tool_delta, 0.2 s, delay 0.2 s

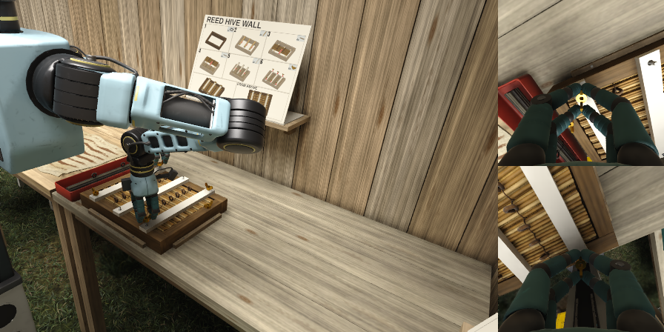R -247 542 761, 0 100 0, 50 0 -87, 0, tips 19 -8 130, 19 6 131, -19 7 130, -19 -7 130. L -294 542 1110, 0 100 -1, 50 -1 -87, 0, tips 19 8 130, 19 -7 131, -19 -6 131, -19 8 130. Base. Camera 633, 3 44 90, 100 -7 0

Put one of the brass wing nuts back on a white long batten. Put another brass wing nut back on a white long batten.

R501501505t500512494i500481490m500483491r500517491 L500499505500500500501t500489495i500518491m500518490r500482491 B500500500
